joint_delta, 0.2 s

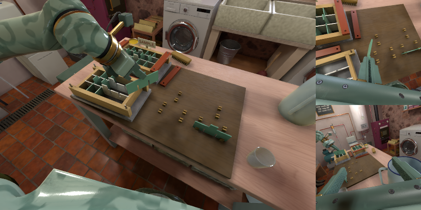R joints 17 51 46 90 -100 117 -90, 422 -485 275, 58 80 -13, 81 -59 -1, 110. L joints 97 58 -78 132 -127 81 12, 459 141 187, 43 -39 -81, -68 -74 0, 2. Torso joints 296. Base. Camera 154 16 462, 58 13 -81, 22 -97 0

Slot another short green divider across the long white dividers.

L499559506513470525545498 B500500500
